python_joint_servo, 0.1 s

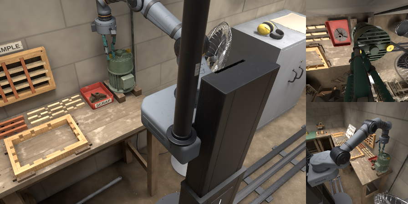R joints 33 -47 57 52 -24 83 -47, 671 33 257, 1 -1 -100, 61 -79 1, 24. Torso joints 896. Base. Camera -424 538 915, 62 -45 -64, -58 -81 1
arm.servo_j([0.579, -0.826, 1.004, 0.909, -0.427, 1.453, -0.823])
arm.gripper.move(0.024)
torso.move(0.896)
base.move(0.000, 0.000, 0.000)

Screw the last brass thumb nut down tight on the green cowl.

arm.servo_j([0.607, -0.859, 1.016, 0.880, -0.429, 1.470, -0.310])
arm.gripper.move(0.018)
torso.move(0.895)
